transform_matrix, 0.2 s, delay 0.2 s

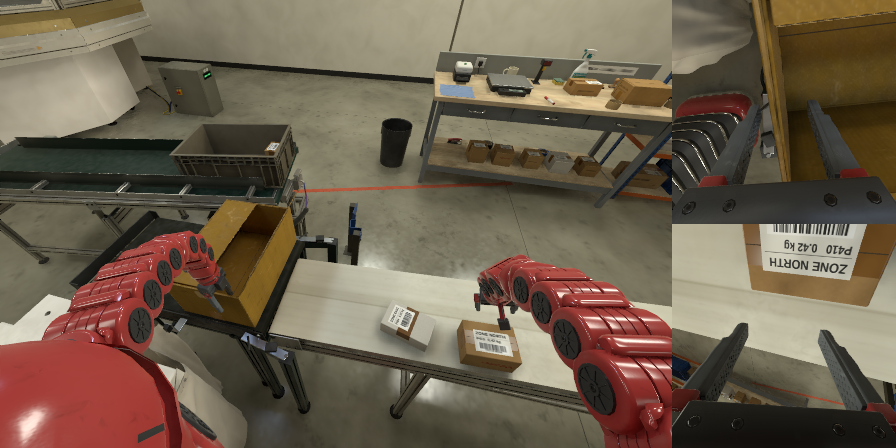R 678 -354 167, 27 -35 -90, 4 94 -35, 80. L 520 492 123, 0 -4 -100, 100 -2 1, 52. Camera 164 21 942, 69 17 -71, 24 -97 0
right matrix: -0.963 0.044 0.265 0.678 -0.054 0.936 -0.349 -0.354 -0.264 -0.350 -0.899 0.167; gripper: 0.080
left matrix: 0.016 1.000 0.005 0.520 0.999 -0.016 -0.044 0.492 -0.044 0.006 -0.999 0.123; gripper: 0.052

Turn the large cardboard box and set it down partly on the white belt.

right matrix: -0.963 0.043 0.265 0.678 -0.054 0.936 -0.348 -0.353 -0.263 -0.349 -0.899 0.167
left matrix: 0.015 1.000 0.005 0.520 0.999 -0.014 -0.043 0.491 -0.043 0.006 -0.999 0.122; gripper: 0.012
